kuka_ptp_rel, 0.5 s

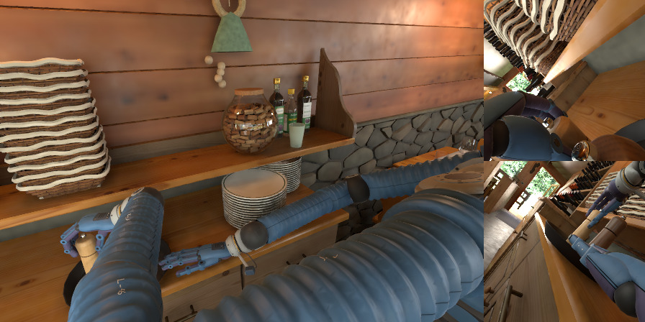R joints 60 -20 -93 76 -161 33 -127, 440 636 919, 8 48 -87, 34 81 47, 31, tips 62 120 84, 27 161 111, 4 173 117, -18 163 112. L joints 70 97 -80 107 23 -76 96, 539 900 1090, 17 43 -89, -30 -83 -46, 49, tips 15 -9 144, 23 -74 143, 6 -74 142, -11 -68 137. Torso joints 475. Camera -116 731 1558, 83 -40 -39, -45 -89 -4

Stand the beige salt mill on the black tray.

R: GRIP(31.3)
R: SET_ring({ring_x 0.0, ring_y -1.0, ring_z -0.9})
L: GRIP(54.5)
L: SET_thumb({thumb_x -0.2, thumb_y 8.1, thumb_z -1.0})
L: SET_index({index_x 0.3, index_y -7.4, index_z 0.7})
L: SET_middle({middle_x 0.3, middle_y -5.3, middle_z 0.7})
L: SET_ring({ring_x 0.0, ring_y -2.7, ring_z 0.0})
